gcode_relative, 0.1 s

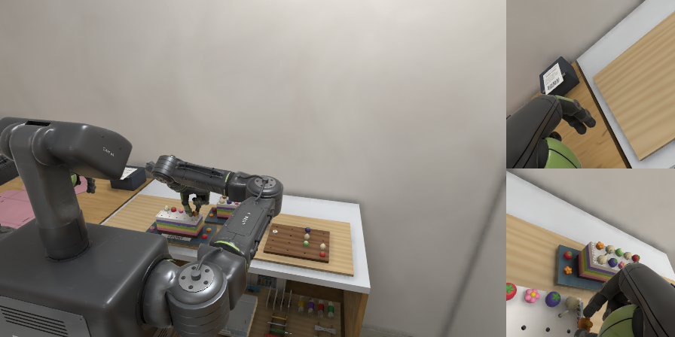R 502 8 978, 0 1 -100, 93 -37 0, 6, tips 15 31 124, 16 60 126, 6 44 70, -10 41 63, -22 40 57. L 444 393 1012, 0 0 -100, -100 1 0, 69, tips 15 -5 124, 23 -89 125, 6 -88 125, -10 -40 66, -22 -39 60. Base. Camera -303 -392 1536, 88 22 -42, 24 -97 1

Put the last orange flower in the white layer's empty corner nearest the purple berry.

T1 G91 G1 X-1.1 Y3.0 Z-0.4 A0.0 B0.0 C0.0 S0.0
T2 G91 G1 X0.0 Y0.0 Z0.0 A0.0 B0.0 C0.0 S68.9
